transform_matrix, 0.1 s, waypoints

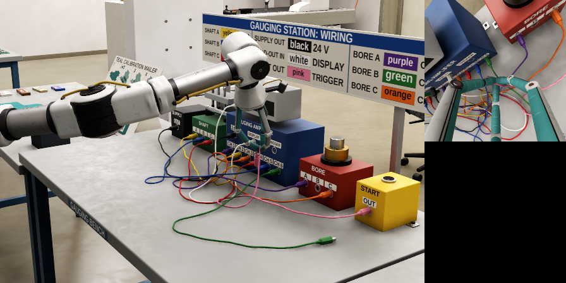R 817 -371 985, 34 26 -90, -72 -55 -43, 0, tips 0 -3 200, 3 4 201, -5 4 200. Base. Camera 98 -1719 1447, 38 88 -28, 92 -40 -1
matrix: 0.607 -0.718 0.340 0.817 -0.795 -0.548 0.261 -0.371 -0.001 -0.429 -0.904 0.985; gripper: 0.000; thumb: 0.000 -0.003 0.200; index: 0.003 0.004 0.201; middle: -0.005 0.004 0.200
base: 0.000 0.000 0.000

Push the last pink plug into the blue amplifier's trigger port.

matrix: 0.536 -0.760 0.368 0.816 -0.844 -0.484 0.230 -0.380 0.003 -0.434 -0.901 0.985; gripper: 0.029; thumb: 0.000 0.017 0.191; index: -0.021 -0.012 0.187; middle: 0.019 -0.011 0.188
